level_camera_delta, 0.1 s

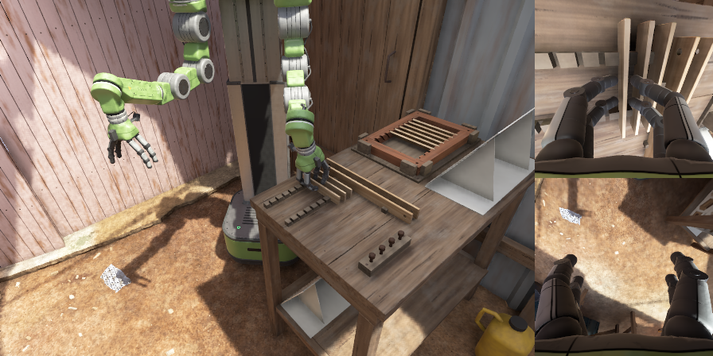R -502 582 948, 0 100 0, 96 0 -29, 126, tips 18 -74 147, 18 74 147, -18 74 147, -18 -74 147. L 115 682 896, 21 96 16, 77 -26 58, 16, tips 19 16 147, 18 -16 146, -18 -16 147, -18 16 146. Base. Camera 722, -4 59 81, 100 7 0

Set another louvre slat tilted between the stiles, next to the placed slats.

R500500500 L500500500500500500494t500496500i500504500m500504500r500497500 B500500500
